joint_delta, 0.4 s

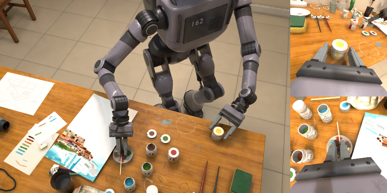R joints -6 52 19 103 -143 69 24, 452 -574 35, 59 -29 -75, -43 -90 1, 16. L joints 47 -5 -51 56 -99 35 -53, 557 -163 30, 31 -89 -34, -94 -33 1, 64. Torso joints 269. Camera 936 -654 1055, -55 23 -80, 44 90 -4

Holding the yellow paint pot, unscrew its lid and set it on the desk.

R502505503505504509502500 L500498501495503500494500
